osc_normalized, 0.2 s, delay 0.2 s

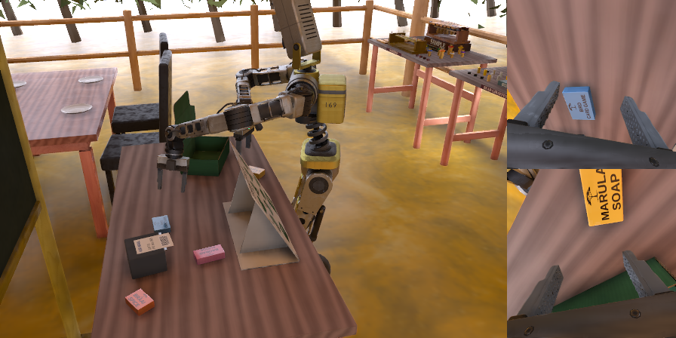R 308 25 100, 6 -3 -100, 30 95 -1, 77. L 511 420 104, 9 26 -96, -99 -7 -11, 79. Base. Camera -50 1798 906, 16 -88 -45, -99 -17 -2

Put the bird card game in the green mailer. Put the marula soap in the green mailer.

[-0.115, 0.100, -0.019, 0.016, 0.027, -0.029, -0.40, 0.006, 0.188, -0.021, -0.021, -0.011, 0.187, -0.43, 0.000, 0.000, 0.000]
